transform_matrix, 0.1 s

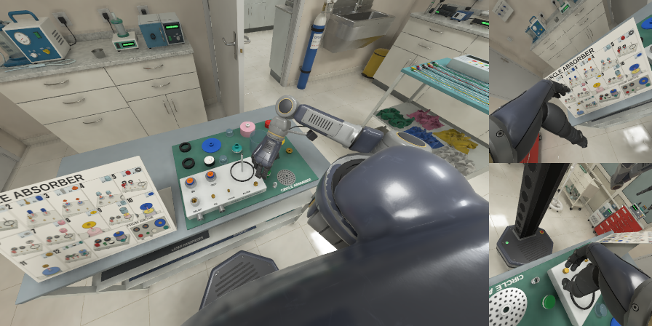R 342 -274 117, 0 2 -100, -42 91 1, 22, tips 15 29 123, 23 66 125, 6 67 125, -10 40 65, -22 39 58. L 319 370 310, 0 0 -100, -100 0 0, 96, tips 15 12 123, 21 -106 124, 4 -106 125, -13 -107 122, -28 -104 102. Base. Head -30 54. Camera 95 -37 630, 51 -30 -81, -50 -86 0
right matrix: -0.908 -0.418 0.003 0.342 -0.418 0.908 0.017 -0.274 -0.010 0.014 -1.000 0.117; gripper: 0.022; thumb: 0.015 0.029 0.123; index: 0.023 0.066 0.125; middle: 0.006 0.067 0.125; ring: -0.010 0.040 0.065; little: -0.022 0.039 0.058
left matrix: 0.000 -1.000 -0.003 0.319 -1.000 0.000 -0.002 0.370 0.002 0.003 -1.000 0.310; gripper: 0.096; thumb: 0.015 0.012 0.123; index: 0.021 -0.106 0.124; middle: 0.004 -0.106 0.125; ring: -0.013 -0.107 0.122; little: -0.028 -0.104 0.102
base: 0.000 0.000 0.000
head: -0.528 0.941

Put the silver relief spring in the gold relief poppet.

right matrix: -0.820 -0.572 0.001 0.326 -0.572 0.820 0.008 -0.297 -0.006 0.006 -1.000 0.096; gripper: 0.028; thumb: 0.015 0.025 0.124; index: 0.024 0.068 0.125; middle: 0.007 0.068 0.125; ring: -0.010 0.040 0.066; little: -0.021 0.039 0.060
left matrix: 0.000 -1.000 -0.002 0.319 -1.000 0.000 -0.002 0.370 0.002 0.002 -1.000 0.309
